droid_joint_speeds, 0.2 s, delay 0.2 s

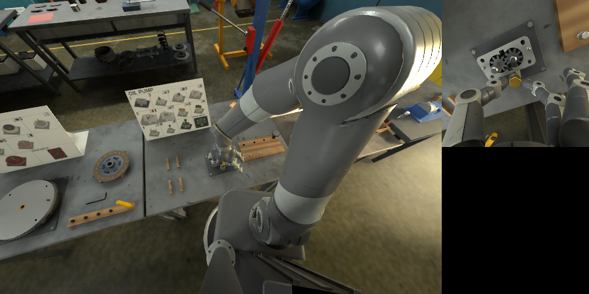R joints -7 15 32 142 -25 31 138, 322 199 79, 0 0 -100, -5 -100 0, 28, tips 0 -27 175, 30 102 173, 0 24 178, -30 102 173. Torso joints 759. Base. Head 8 60. Camera 6 166 792, 50 7 -87, 14 -99 0

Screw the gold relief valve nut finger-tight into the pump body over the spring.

[0.42, 0.10, 0.45, 0.00, -0.35, 0.08, -1.78, 0.78, 0.000, 0.000, 0.000, 0.000, 0.019, -0.016, 0.000, 0.000, 0.000, 0.000, 0.029, -0.026, -0.002, 0.000, 0.000, 0.00, 0.00, 0.00]
